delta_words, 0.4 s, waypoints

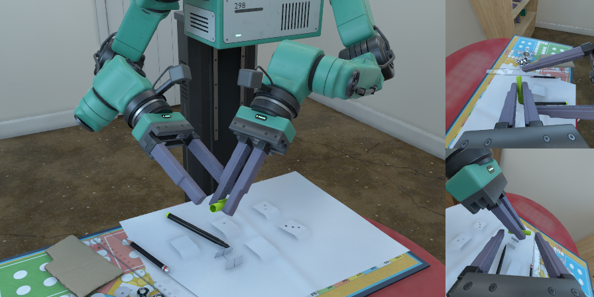R -14 323 539, 63 48 -61, -55 -28 -79, 67. L 1 335 522, -46 67 -57, -80 -4 60, 11. Camera 430, 0 43 90, 100 0 0

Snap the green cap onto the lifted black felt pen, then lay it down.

R left 23 down 8 away 29 tipaway 6 cw 2 tipright 2 L right 8 up 2 away 8 tipnear 5 cw 13 tipright 3 close 11
